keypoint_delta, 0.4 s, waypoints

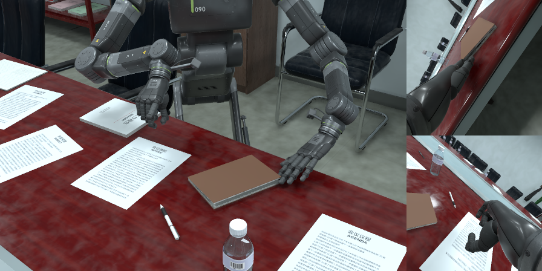R -148 662 1138, 0 95 -31, -31 -29 -90, 27, tips 16 18 106, 16 75 107, 6 44 74, -10 40 66, -21 39 60. L 269 821 1090, -3 95 -30, 85 19 50, 29, tips 56 -104 74, 27 -143 97, 4 -154 102, -18 -145 98, -40 -121 88. Camera 796, -2 52 85, 100 4 0

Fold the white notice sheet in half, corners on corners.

R446503468509501551487518547i500500500m500500501r500500500l499500500 L517496510496500498503502503i500500499m500500500r500500500l500498497
